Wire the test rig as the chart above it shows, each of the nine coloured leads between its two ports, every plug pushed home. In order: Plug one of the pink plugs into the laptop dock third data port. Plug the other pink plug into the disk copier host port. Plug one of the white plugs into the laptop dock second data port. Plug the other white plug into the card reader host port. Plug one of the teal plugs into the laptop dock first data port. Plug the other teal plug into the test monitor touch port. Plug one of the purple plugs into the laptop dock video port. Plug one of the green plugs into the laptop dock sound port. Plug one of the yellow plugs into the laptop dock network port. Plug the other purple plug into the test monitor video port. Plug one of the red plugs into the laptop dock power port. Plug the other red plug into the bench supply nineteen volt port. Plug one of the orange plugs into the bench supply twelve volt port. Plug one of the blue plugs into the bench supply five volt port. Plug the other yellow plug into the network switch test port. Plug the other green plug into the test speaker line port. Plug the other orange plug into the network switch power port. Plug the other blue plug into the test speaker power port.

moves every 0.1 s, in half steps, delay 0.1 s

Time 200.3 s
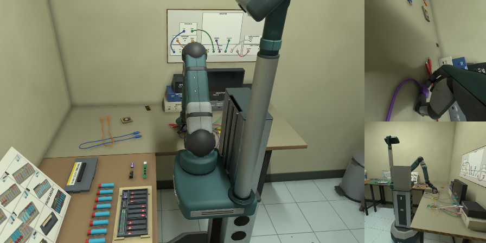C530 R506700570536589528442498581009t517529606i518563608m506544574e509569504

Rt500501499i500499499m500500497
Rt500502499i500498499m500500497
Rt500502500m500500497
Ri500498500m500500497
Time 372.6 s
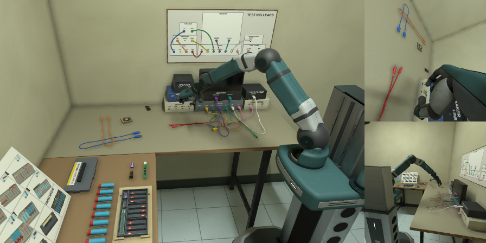C530 R503666586511591541405497532018t517524607i517570608m507544574e582574503

B577500499
B577500499
B575500498
B573500498
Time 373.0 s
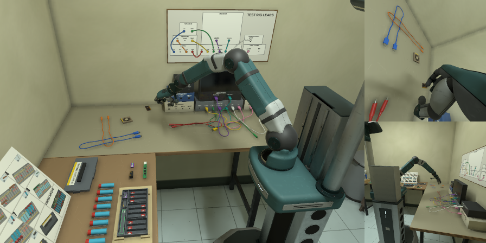C530 R472666583511591541405497532018t517524607i517570608m507544574e551574500

B570500499
B567500499
B563500499
B559500499
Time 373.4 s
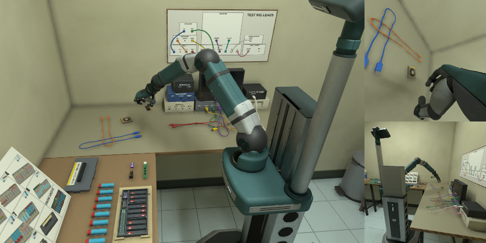C530 R444666581511591541405497532018t517524607i517570608m507544574e522574497

B553500499
B547500499
B541500499
B534500500
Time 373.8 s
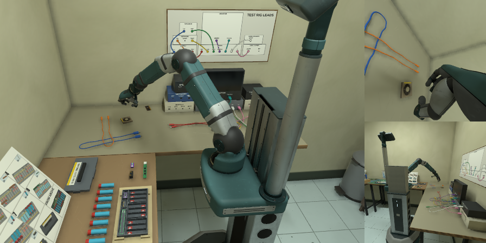C530 R423666579511591541405497532018t517524607i517570608m507544574e500574495

B526500500
B519500500
B511500500
hold
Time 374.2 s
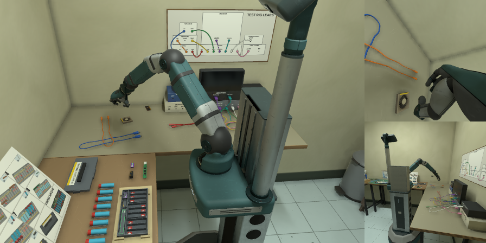C530 R413666579511591541405497533018t517524607i517570608m507544574e488574494

hold
hold
hold
R513502501485518508500t500498500i500502500
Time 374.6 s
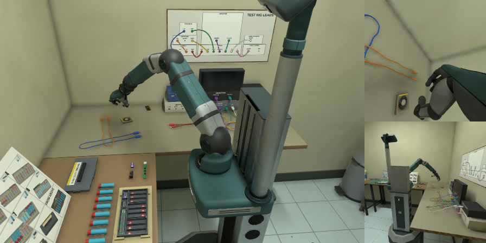C530 R413666578511591541405497533018t517524607i517570608m507544574e487574494

R530502502468540518500t498489505i498513507
R544500504456562525500t498485512i499514512
R548502503448576529500t498485513
R554504502447584530500t498491509i500506506
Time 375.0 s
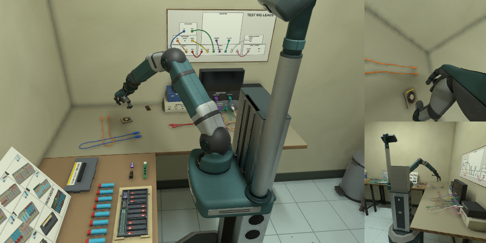C530 R419667578508598516421496561036t516513615i515583617m507544574e489573495

R557506502448586529500t498497504i500504503
R560504502451590529500t500499501
R557504502453590526500
R557504502455592524500
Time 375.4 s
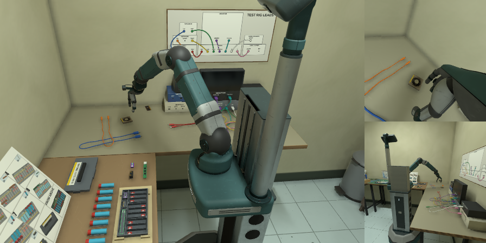C530 R429668576484597481471514595044t514507621i515588622m507544574e494571497

R555504501456594523500
R557504499459596520500
R558504501460598518500
R558504501463598515500
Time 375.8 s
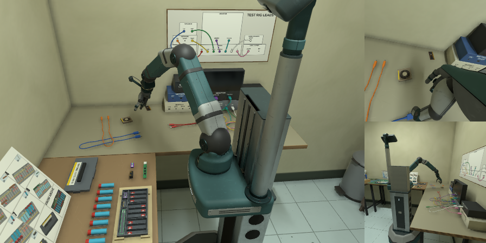C530 R439668576453585474530542585045t515506621i516588622m507544574e498570497

R557504499465598512500
R557504499468598509500
R554502500469600508500
R554502500470602503500
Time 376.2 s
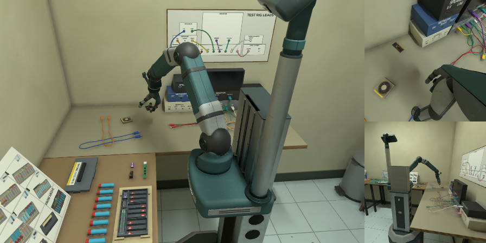C530 R450668576435576496570562535045t515506621i516588622m507544574e502568497

R554504500473602500500
R555504501474602496500
R557506502474602490500
R561516503466598481500
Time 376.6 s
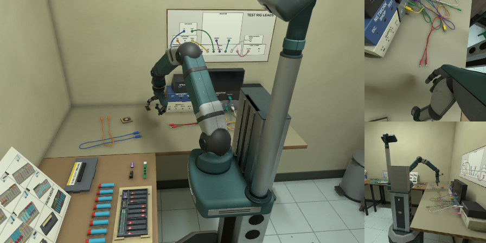C530 R462669577444578527572562469045t515506621i516588622m507544574e504568498

R570532503457588470500
R580550506444566461500
R583562506432542462500
R571560504439524470500
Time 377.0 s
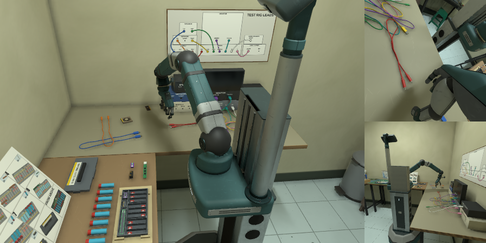C530 R478677578479596521550529418045t515506621i516588622m507544574e503579510

R551548503451512480500
R525526498472506489500
R507512498
hold
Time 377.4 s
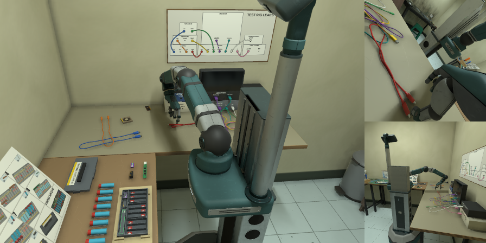C530 R488685577492599493544497410045t515506621i516588622m507544574e503603525

hold
hold
hold
hold
R499502501
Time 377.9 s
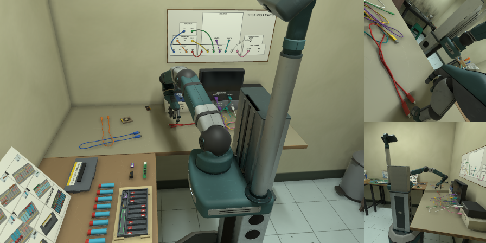C530 R488685577492599493544497410045t515506621i516588622m507544574e503604525

hold
hold
hold
R509520481501500501500
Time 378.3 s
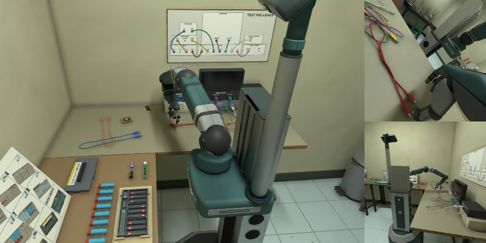C530 R488685577492599493544497410045t515506621i516588622m507544574e503604525

R518540465503500503500
R516548466503500503500
R509544481
R501534496
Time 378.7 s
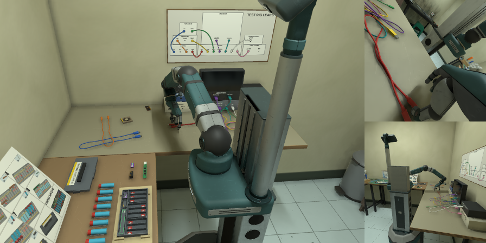C530 R490693572491599495544499410045t515506621i516588622m507544574e504600523

R497524503
R494510516
R489504528
R485500538501500501500
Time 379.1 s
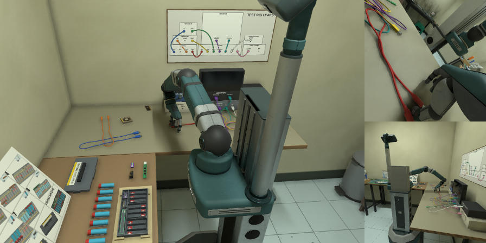C530 R490697573491599495544499410044t515507621i516588622m507544574e503603525

R484496539
R490474520
R497456497500500500500t501502498i500495494
R492458482499498499500t501510490i500488486
